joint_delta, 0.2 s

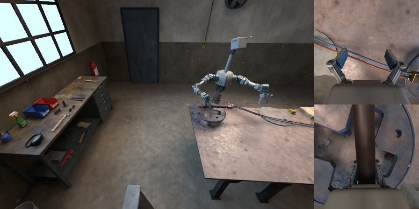R joints 69 49 -59 80 -86 83 -73, 583 -263 167, 8 44 -89, 98 12 14, 11. L joints 86 44 -55 86 -118 102 45, 628 332 349, 41 11 -91, 25 -97 0, 96. Torso joints 336. Base. Camera 2122 -823 1333, -80 -11 -60, -13 99 0

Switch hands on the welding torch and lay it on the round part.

R466506516446541484423489 L499502501502501500501500 B500500500
